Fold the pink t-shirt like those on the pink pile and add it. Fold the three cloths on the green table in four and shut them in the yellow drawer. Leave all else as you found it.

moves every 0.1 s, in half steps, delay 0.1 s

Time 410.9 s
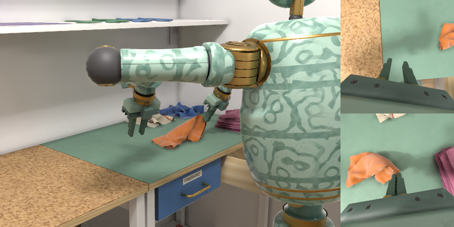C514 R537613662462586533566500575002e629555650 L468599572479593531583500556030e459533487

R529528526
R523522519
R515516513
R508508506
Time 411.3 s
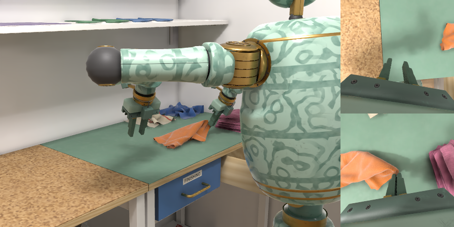C514 R542619667462586533566500575002e634557650 L469599572479593531583500556030e459533487

hold
hold
hold
R500490500 L487500499502500500500
R498480499 L473502498
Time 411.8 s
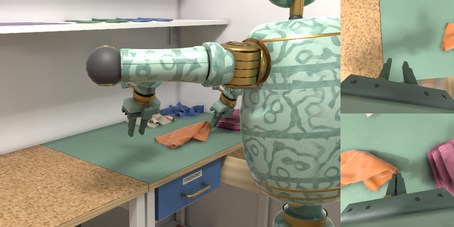C514 R543620667462586533566500575002e634557650 L468599572479593531583500556030e459533487

R493470498 L458502496502500501500
R491462496 L447502494
R490458494 L441502495502500501500
R490456494 L441504495
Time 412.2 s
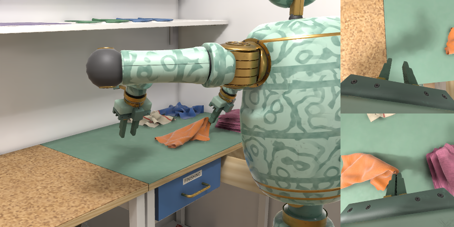C514 R541613667462586533566500575002e633554651 L458600571479592532583500556030e460534483

R490454494498500499500 L441504495502500501500
R488452493 L441502495
R486448491 L443502495503500503500
R485444489 L450502496
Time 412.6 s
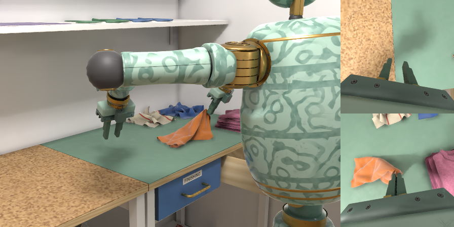C514 R539603666463587533566500575002e631549652 L445601570478592533583499556030e460535481

R485442489 L460502495502500501500
R485442489e482464504 L470502497502500501500
R485444487 L483500498502500501500
R484444485 L494498499502500501500
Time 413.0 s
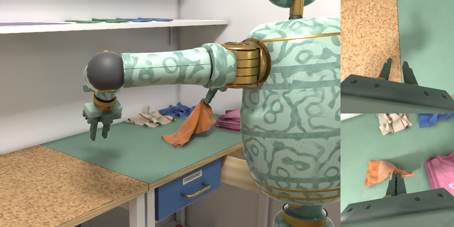C514 R536592664463587533566500575002e628544653 L438602570477591535583500555030e460535481

R485444487500500502500
R483442488
R484442485502500501500
R484444485
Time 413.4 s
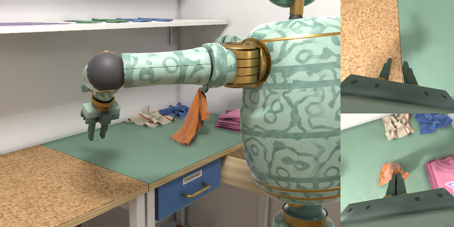C514 R532578660462586533566500575002e623536653 L437602570477590536583499556030e461535480

R484444485500500502500
R484444485500502502500
R482446484
R479446482502500501500
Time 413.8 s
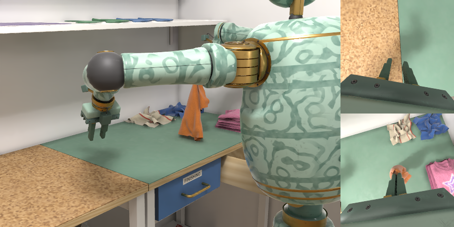C514 R528566657461586534566500575002e618529652 L437602570477590536583499556030e461535480

R478448478
R478450476500500502500
R474458469501500504500
R469470464
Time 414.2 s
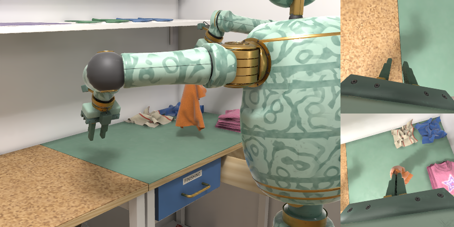C514 R523555653460585535566500575002e612522650 L437602570477590536583499556030e461535480

R468494462
R468518460500500498500
R470534462
R476540467
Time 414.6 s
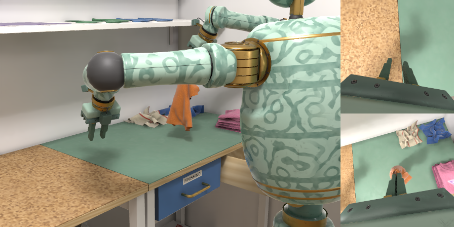C514 R517555645460585535566500575002e606521648 L437602570477590536583499556030e461535480

R478544468
R478544468498500499500
R478546470
R481546472
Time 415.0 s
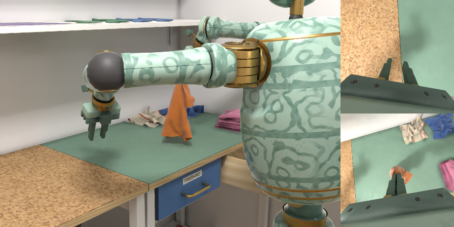C514 R510566638461586534566500575002e598526645 L437601570477590536583499556030e461535480

R481548472
R481546472500500500500
R480548470498500499500
R480546470
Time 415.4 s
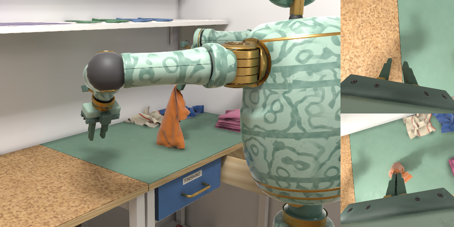C514 R507575632462586534566500575002e593530643 L437601570477590536583499556030e461535480

R478544470
R478544468500498498500
R478544468
R478542468
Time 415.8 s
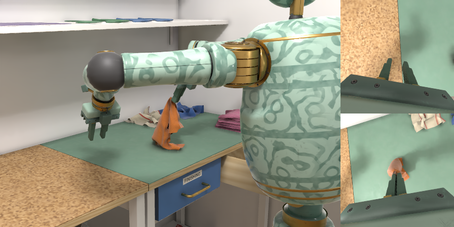C514 R501587625463587533566500575002e585537638 L437602570477590536583499556030e461535480

R478540466
R477540464
R476540467
R478540466
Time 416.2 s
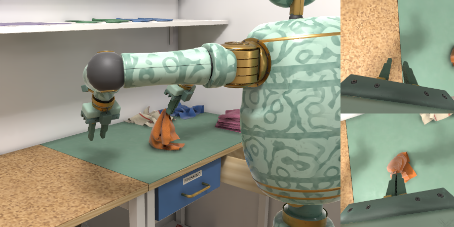C514 R496596618463587533566499575002e579543632 L437602570477590536583499556030e461535480

R477540464
R477540464
R475538465
R475538465
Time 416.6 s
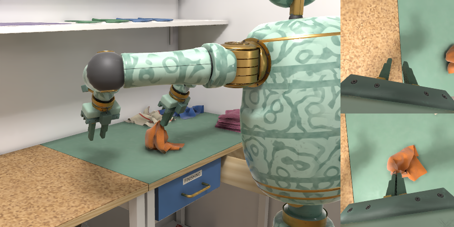C514 R490605610463587533566499575002e573548625 L437602570477590536583499556030e461535480

R477538462
R477538464
R475538465
R477536464
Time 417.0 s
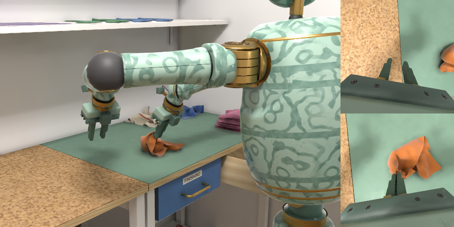C514 R485614603463587533566499575002e567554616 L437602570477590536583499556030e461535480

R480530470
R487520480
R493510489
hold
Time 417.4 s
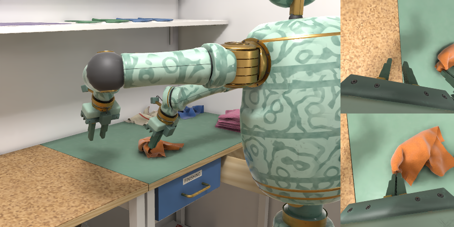C514 R481620598463587533566499575002e565557610 L437602570477590536583499556030e461535480

hold
hold
R502498500500500500516
hold
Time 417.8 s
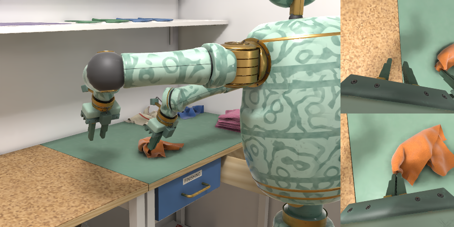C514 R480620597463587533566500575002e565557609 L437602570477590536583499555030e461535480

hold
hold
R500500500500500500512
hold
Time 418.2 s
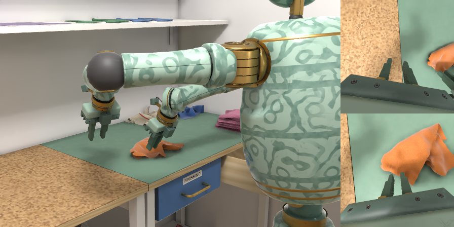C514 R480620597463587533566500575030e565557609 L437602570477590536583499555030e461535480

hold
R502496500
R502492500
R500492500
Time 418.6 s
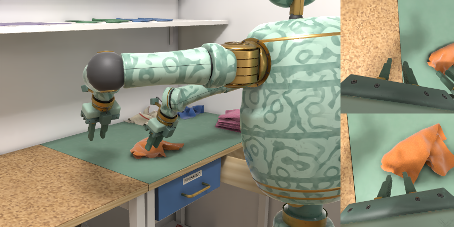C514 R481619597463587533566500575030e565557610 L437602570477590536583499555030e461535480

hold
hold
R508488500
R516476500500498500500
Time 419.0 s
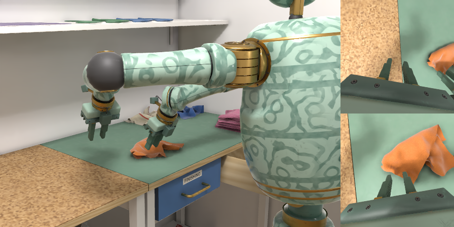C514 R481618597463587533566499575030e565556610 L437602570477590536583499555030e461535480

R526464504498494500500e516476541
R534460512499492502500
R537470524500488500500
R537484536500484500500
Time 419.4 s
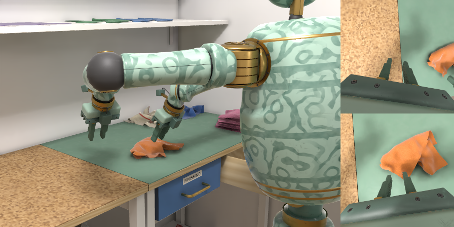C514 R488611600460587530561500579030e570551621 L437602570477590536583499555030e461535480

R535494545500484500500
R534502549500486500500
R534506549500488500500
R534506549500488500500
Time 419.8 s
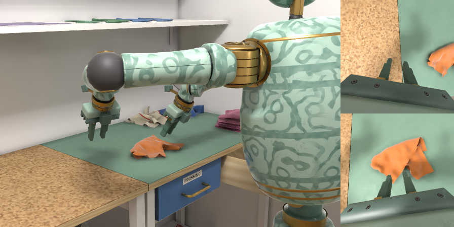C514 R494611609457587526552501585030e578551630 L437602570477590536583499555030e461535480

R532508550500486500500
R532510548500486498500
R532514548500486498500
R530520546500484500500e546502528
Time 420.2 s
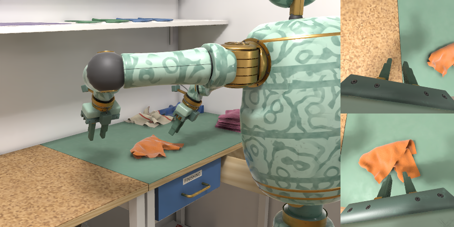C514 R502613621455587520542501591030e591553640 L437602570477590536583499555030e461535480

R522532540500486500500
R514542532500490500500
R505542521500494500500
R501530512
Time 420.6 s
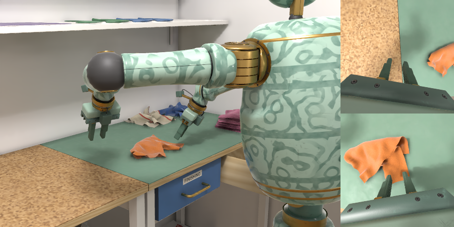C514 R505622628453587516534501594030e597556642 L437602570477590536583499555030e461535480

R501516504
hold
hold
hold
R505504497502498500500
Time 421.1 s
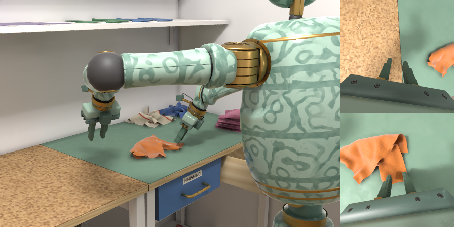C514 R505624629453587517534501594030e597557642 L437602570477590536583499556030e461535480

R511512495
R509518496500498500500
R503518497
R502510500
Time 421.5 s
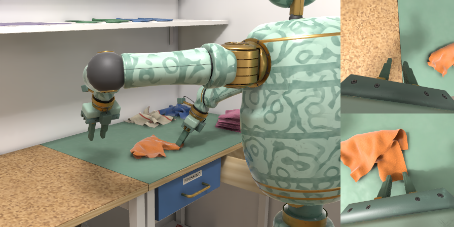C514 R507627628453587516533500594030e598560641 L437602570477590536583499555030e461535480

hold
hold
R500500500
R500502500
R500504500
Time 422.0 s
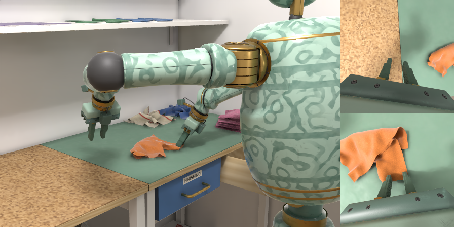C514 R507628628453587516533500594030e598560641 L437602570477590536583499555030e461535480

hold
R501502498
hold
hold
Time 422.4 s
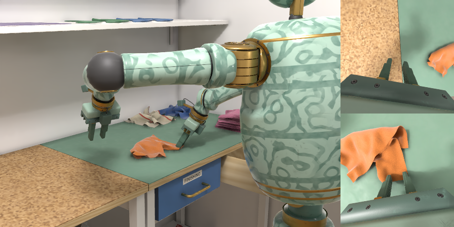C514 R507629628453587516533500594030e598560641 L437602570477590536583499555030e461535480

hold
R500500500
R500502500
R500502500500500500495
R500504500
hold
R502504500
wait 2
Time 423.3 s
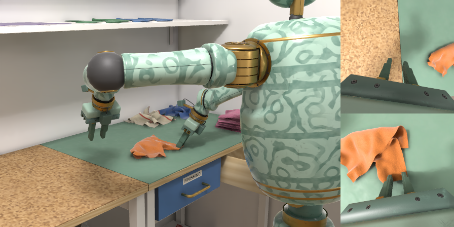C514 R507629628453587516533500594025e598560641 L437601570477590536583499555030e461535480

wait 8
R502506500
hold
R502504500
hold
hold
hold
hold
hold
hold
R500506500
hold
R502504500
hold
hold
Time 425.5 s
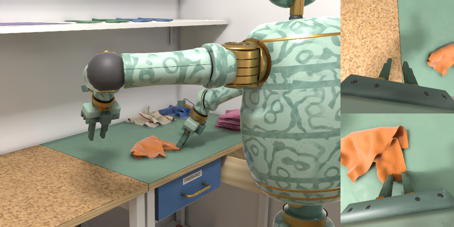C514 R507629628453586516533500594025e598561641 L437601570477590536583499555030e461535480

hold
hold
hold
R502506500
hold
hold
R500504500
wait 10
R502506500
hold
R502504500
hold
hold
R502506500500500500495
hold
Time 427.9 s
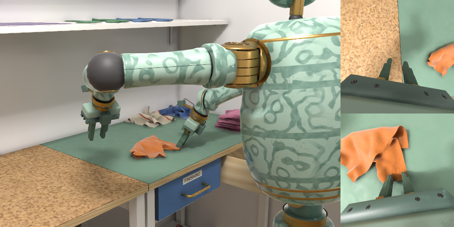C514 R507629628452586516533500594025e598561641 L437601570477590536583499555030e461535480

R502504500
R500504500500500498497
hold
hold
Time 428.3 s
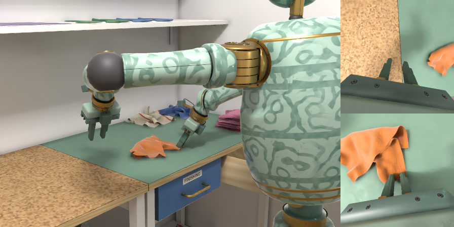C514 R507629628453587516533500594017e598561641 L437601570477590536583499555030e461535480

R502506500500500500497
hold
R502504500
hold
R500506500500500500496
